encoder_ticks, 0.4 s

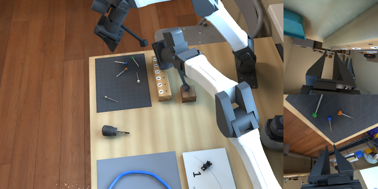R joints -6 38 67 48 89 8, 564 -342 69, 45 -3 -89, 21 97 8, 18. L joints 62 57 49 20 92 0, 378 -283 53, 40 -69 -60, 87 49 1, 25. Camera 364 576 1045, 7 -58 -81, -100 -4 -5
1982,2481,2812,2594,3059,2134,18,2750,2701,2610,2274,3089,2050,25

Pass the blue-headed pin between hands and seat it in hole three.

1985,2403,2963,2479,3074,2135,18,2750,2678,2600,2304,3089,2048,25
